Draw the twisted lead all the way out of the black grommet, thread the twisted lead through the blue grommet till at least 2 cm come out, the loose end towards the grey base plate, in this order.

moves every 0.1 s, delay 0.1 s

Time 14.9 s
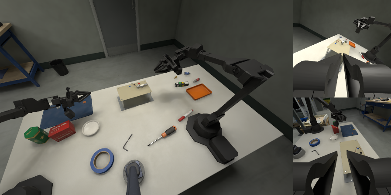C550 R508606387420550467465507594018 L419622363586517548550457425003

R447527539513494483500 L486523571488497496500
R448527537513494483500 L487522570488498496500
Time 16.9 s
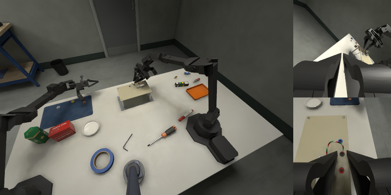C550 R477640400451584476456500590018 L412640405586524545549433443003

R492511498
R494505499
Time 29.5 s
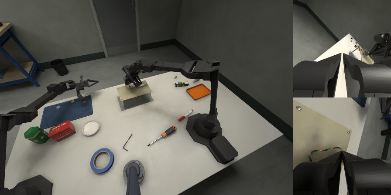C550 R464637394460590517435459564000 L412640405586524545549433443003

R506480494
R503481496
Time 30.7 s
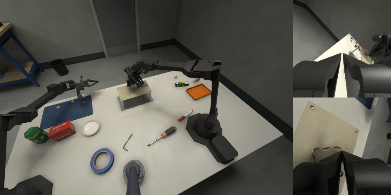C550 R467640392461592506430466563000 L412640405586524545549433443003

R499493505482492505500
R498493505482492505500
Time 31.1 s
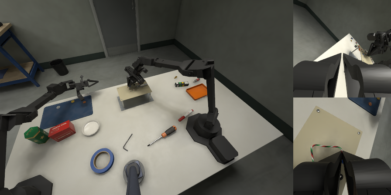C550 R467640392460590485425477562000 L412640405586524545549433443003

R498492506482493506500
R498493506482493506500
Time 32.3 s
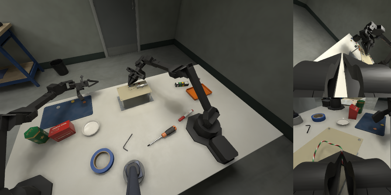C550 R467641394455558432416499554000 L412640405586524545549433443003

hold
R499492502
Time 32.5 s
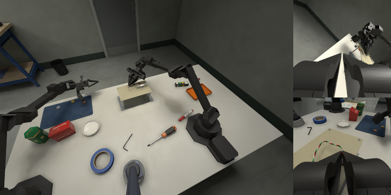C550 R467641394455555430416500554000 L412640405586524545549433443003

R499490502
R498482499504500502500
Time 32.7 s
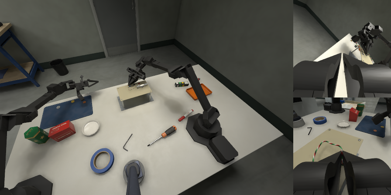C550 R467641394455555429416500554000 L412640405586524545549433443003

R497475496508500501500
R496473494511500499500
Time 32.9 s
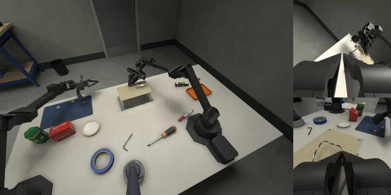C550 R467641394455555429416500554000 L412640405586524545549433443003

R494470493514500498500
R494468493516500498500
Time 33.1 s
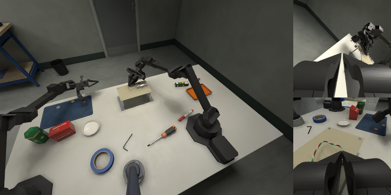C550 R467642394457558431416500554000 L412640405586524545549433443003

R494470493516500498500
R494471493516500498500
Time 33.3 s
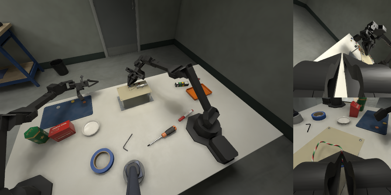C550 R466641393458562434415500553000 L412640405586524545549433443003

R494472493515501497500
R495473493515501497500
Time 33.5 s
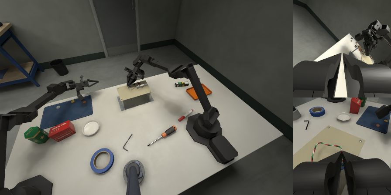C550 R466641392461569439415499553000 L412640405586524545549433443003

R495474493514500497500
R496474494513500498500
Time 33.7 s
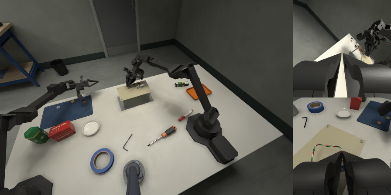C550 R465641392463573442415500553000 L412640405586524545549433443003

R496474495511500500500
hold
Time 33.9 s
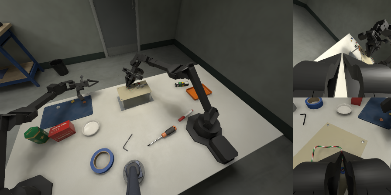C550 R465641390467578447415501553000 L412640405586524545549433443003

hold
hold
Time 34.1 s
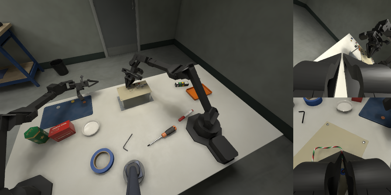C550 R464641390469581450415500553000 L412640405586524545549433443003

R498473499504500504500
hold
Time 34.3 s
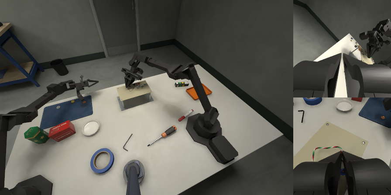C550 R464641390469581451415500553000 L412640405586524545549433443003

hold
R496473497503500505500
R495475495502501505500
R494484495500501505500
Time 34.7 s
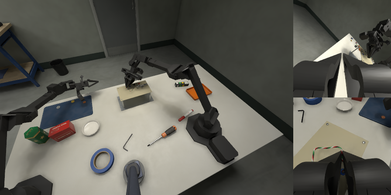C550 R464641390469581451415500553000 L412640405586524545549433443003

R494493496497501504500
R495490499495500505500
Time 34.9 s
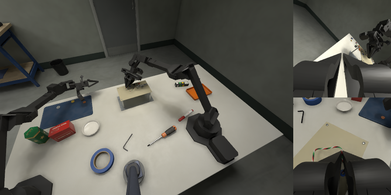C550 R464641389469581450416500554000 L412640405586524545549433443003

R497486501494500507500
R498486503494499507500
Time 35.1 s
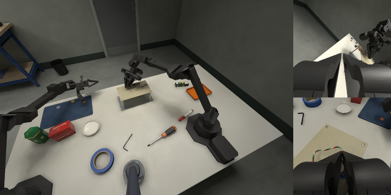C550 R463641389467579449416500554000 L412640405586524545549433443003

R499485504495500506500
R499487503
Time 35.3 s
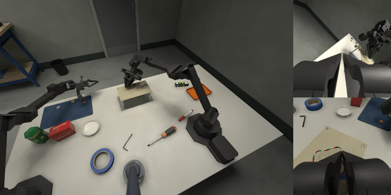C550 R463640389465576446416500554000 L412640405586524545549433443003

hold
R498490502500500503500
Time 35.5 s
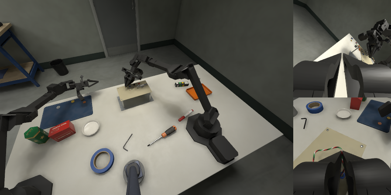C550 R463639389464574444416500554000 L412640405586524545549433443003

hold
R498491501
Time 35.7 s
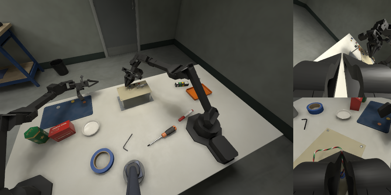C550 R463639389464574443416500554000 L412640405586524545549433443003

R497489499
R496486497
R495485496
R495484496
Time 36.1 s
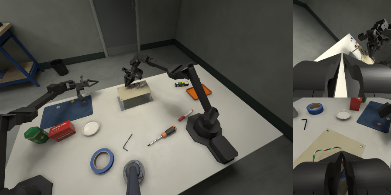C550 R463639389464574443416501554000 L412640405586524545549433443003

R496484496
hold
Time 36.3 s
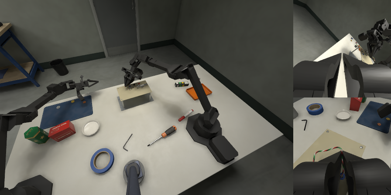C550 R463639389464574443416501554000 L412640405586524545549433443003

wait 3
R496477497503500505500
R496470497504500506500
R495468497
R497470498
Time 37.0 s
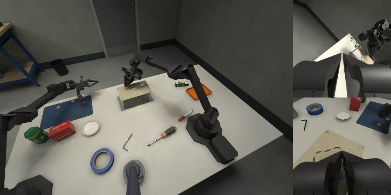C550 R462639389463574443416500555000 L412641405586524545549433443003

R500480499500499505500
R503491501495499504500
R504494502492499506500
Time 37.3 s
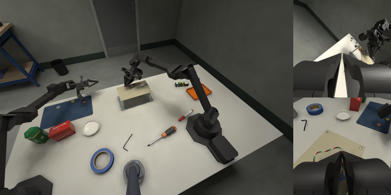C550 R462638389463574443416500554000 L412641405586524545549433443003

R505496503490499507500
R505499503489499507500
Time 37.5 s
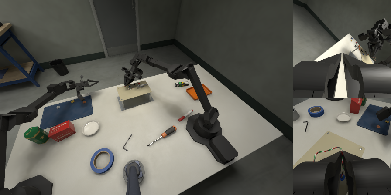C550 R463637389462572441416500554000 L412641405586524545549433443003

R505499503489500507500
R505499502491500506500
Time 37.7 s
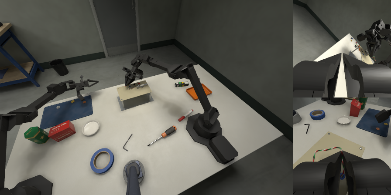C550 R463638389460567438416500554000 L412641405586524545549433443003

R504499502493500505500
R502497501496500504500
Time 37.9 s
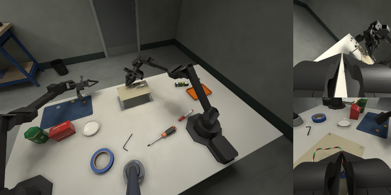C550 R464638390458562434415500553000 L412641405586524545549433443003

hold
hold
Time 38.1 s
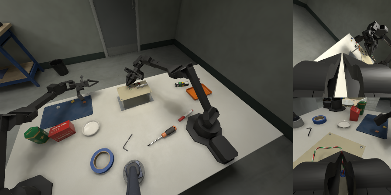C550 R464639390457559432416500554000 L412641405586524545549433443003

hold
hold
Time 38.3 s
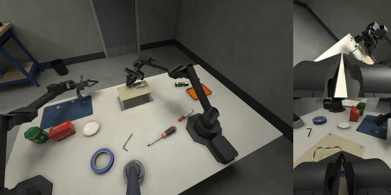C550 R464639390456558431416500553000 L412641405586524545549433443003

R501497501
R502499503
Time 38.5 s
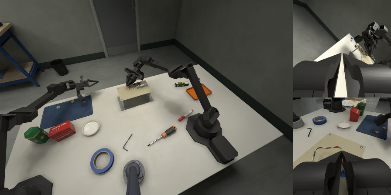C550 R464639390456558431416500553000 L412641405586524545549433443003

R503501504
R504502505
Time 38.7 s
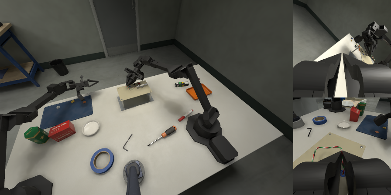C550 R465639390456558431415500553000 L412641405586524545549433443003

R504502506
R504502507
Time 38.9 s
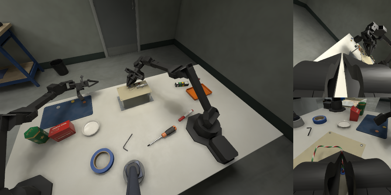C550 R465640391456558431415500553000 L412641405586524545549433443003

R504500508
R503497509
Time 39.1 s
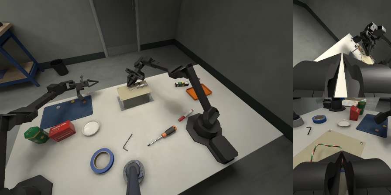C550 R465641391456558431416500554000 L412641405586524545549433443003

R502495509
R502494509
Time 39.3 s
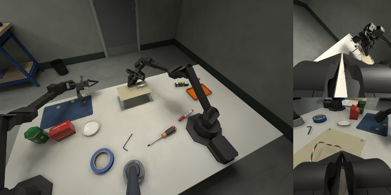C550 R466642393457557431416501554000 L412641405586524545549433443003

R503495508
R503496507
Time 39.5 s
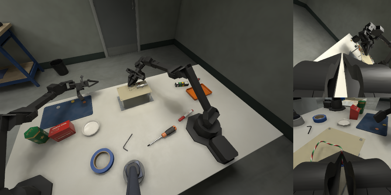C550 R467642393457557431415501553000 L412641405586524545549433443003

hold
hold
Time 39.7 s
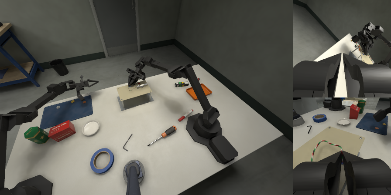C550 R467643394457557431416501554000 L412641405586524545549433443003

R500494503
hold
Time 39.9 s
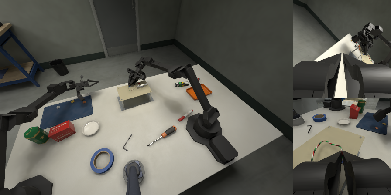C550 R467643394457557431416501554000 L412641405586524545549433443003

hold
hold
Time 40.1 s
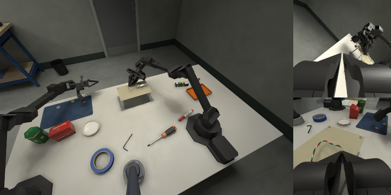C550 R467643394457557431416501554000 L412641405586524545549433443003

hold
hold
